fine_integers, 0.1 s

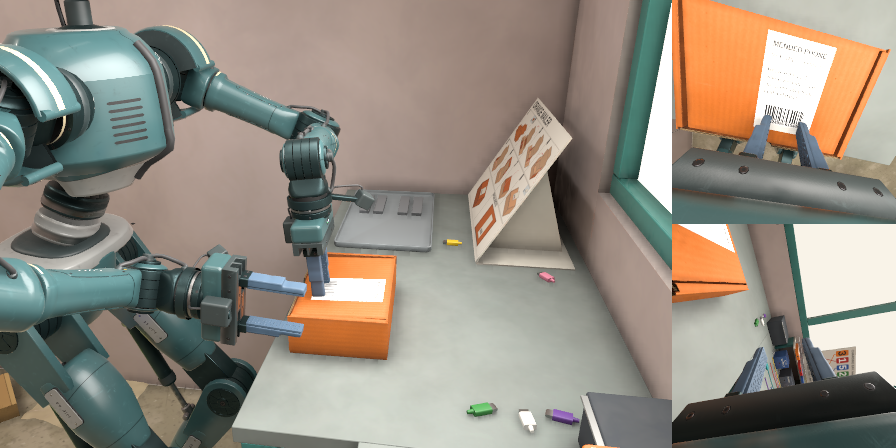R 434 -213 130, 99 8 -10, 10 2 99, 50. L 418 -30 75, 10 1 -100, 8 -100 0, 36. Base. Camera 646 -848 519, -22 90 -37, 97 23 -1
43370,-21309,13027,12285,13532,12118,5004,41844,-3028,7522,-31275,-1322,-1501,3587,0,0,0

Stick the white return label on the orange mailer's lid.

43453,-21334,12988,12297,13539,12116,5004,41820,-2754,8522,-31210,-1304,-1464,3626,10,-3,-1
